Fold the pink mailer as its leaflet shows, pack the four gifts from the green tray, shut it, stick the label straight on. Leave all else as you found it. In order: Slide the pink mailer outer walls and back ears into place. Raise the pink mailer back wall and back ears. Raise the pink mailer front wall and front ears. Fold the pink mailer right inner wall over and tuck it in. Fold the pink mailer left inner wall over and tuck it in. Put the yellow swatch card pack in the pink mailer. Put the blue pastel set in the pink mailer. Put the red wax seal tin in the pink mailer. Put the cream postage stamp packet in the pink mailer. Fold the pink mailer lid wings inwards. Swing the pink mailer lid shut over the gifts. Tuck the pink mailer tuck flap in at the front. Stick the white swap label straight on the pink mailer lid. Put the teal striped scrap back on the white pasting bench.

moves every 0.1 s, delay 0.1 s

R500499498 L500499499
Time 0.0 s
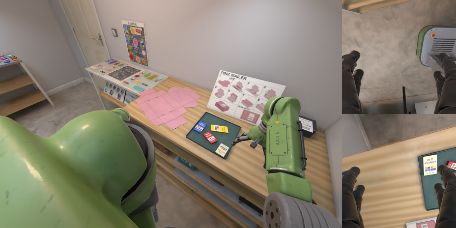C543 R589637330500600500435500576126t518426647i518574647m482574647r482426647e563590259 L449657340500600500565500424126t518574647i518426647m482426647r482574647e476622273 E549543

B500501500
B500504500
B499509499
B498513499
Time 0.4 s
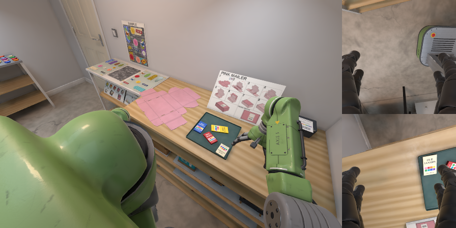C543 R589637331500600500435500576126t518426647i518574647m482574647r482426647e563590260 L449656340500600500565500424126t518574647i518426647m482426647r482574647e475622274 E549543

B498517499
B498522499
B497526498
B497530497
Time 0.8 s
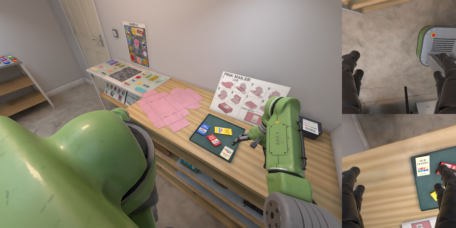C543 R589637331500600500435500576126t518426647i518574647m482574647r482426647e564590259 L449656340500600500565500424126t518574647i518426647m482426647r482574647e476622273 E549543

B497534497
L499500499 B496537497
B496540497
B496544497
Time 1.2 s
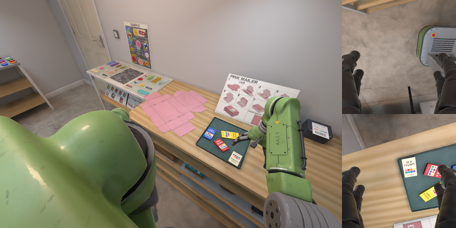C543 R589637330500600500435500576126t518426647i518574647m482574647r482426647e564590258 L448656340500600500565500424126t518574647i518426647m482426647r482574647e477622272 E549543

B495548497
R499500500 B495551496
B495553496
B495555496
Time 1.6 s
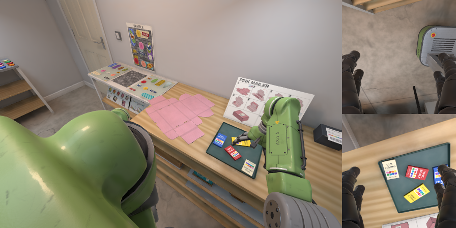C543 R589637331500600500435500576126t518426647i518574647m482574647r482426647e565590258 L449656340500600500565500424126t518574647i518426647m482426647r482574647e478622271 E549543

B494557496
B494559495
B494561495
B494563495
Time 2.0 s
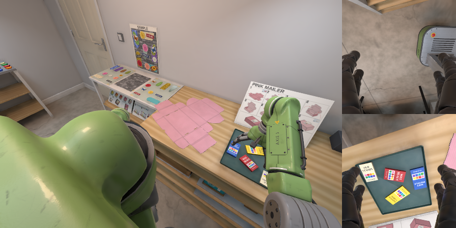C543 R589637331500600500435500576126t518426647i518574647m482574647r482426647e563590259 L449657340500600500565500424126t518574647i518426647m482426647r482574647e476622273 E549543

B493564496
B493564496
B493566495
B494566495
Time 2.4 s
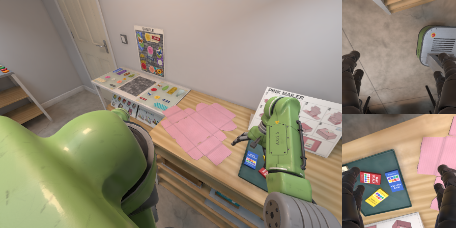C543 R589637331500600500435500576126t518426647i518574647m482574647r482426647e566590257 L449657340500600500565500424126t518574647i518426647m482426647r482574647e478622270 E549543

B494565495
B493565495
B493565495
B494563495
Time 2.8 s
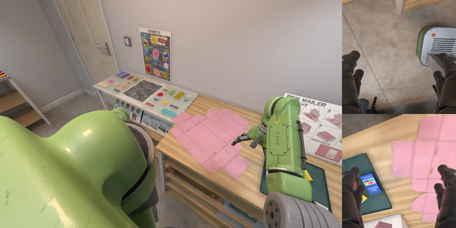C543 R589637330500600500435500576126t518426647i518574647m482574647r482426647e565590257 L449657340500600500565500424126t518574647i518426647m482426647r482574647e478622270 E549543

B494562495
B494561496
B494559496
B495556496
